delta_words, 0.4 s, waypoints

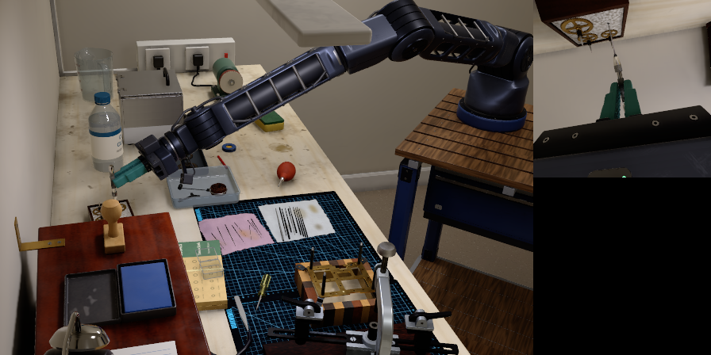R -294 688 1191, -80 37 -47, 51 -1 -86, 8. Camera 806, 2 49 87, 100 -4 0

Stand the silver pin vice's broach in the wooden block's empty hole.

R right 1 down 2 close 8
